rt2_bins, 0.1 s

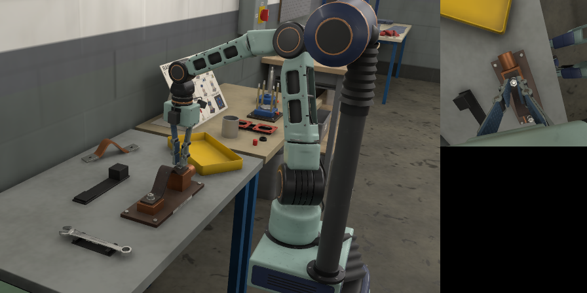R 431 -140 109, 0 0 -100, -99 16 0, 16. Base. Camera -143 1113 704, 31 -88 -37, -93 -36 7

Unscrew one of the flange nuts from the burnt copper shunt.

0 128 128 128 128 128 135 237 128 128 128
